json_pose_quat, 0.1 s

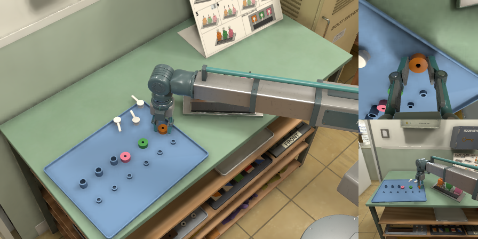R 691 396 22, 0 0 -100, -80 -60 0, 32. Base. Camera -8 992 1184, 46 -44 -77, -68 -73 1
{"arm": {"position": [0.691, 0.396, 0.022], "rotation": [0.002, -0.895, 0.446, -0.001], "gripper": 0.032}, "base": [0.000, 0.000, 0.000]}

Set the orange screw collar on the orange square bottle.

{"arm": {"position": [0.691, 0.395, 0.029], "gripper": 0.025}}
